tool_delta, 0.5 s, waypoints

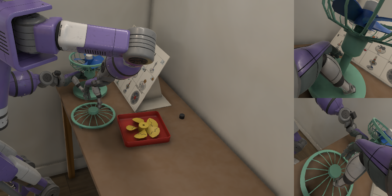R -180 739 1121, 0 100 0, -69 0 72, 71, tips 15 3 125, 24 90 125, 6 90 126, -10 40 66. L -224 781 1324, 86 49 -9, -21 19 -96, 96, tips 19 7 123, 21 -106 124, 4 -106 125, -12 -107 121. Base. Camera 822, 4 53 85, 100 -7 0

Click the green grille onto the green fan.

R500499539500500500474t500513500i500485500m500485500r500501499 L496502502499499500500t492501499m500500500r497503501 B500500500
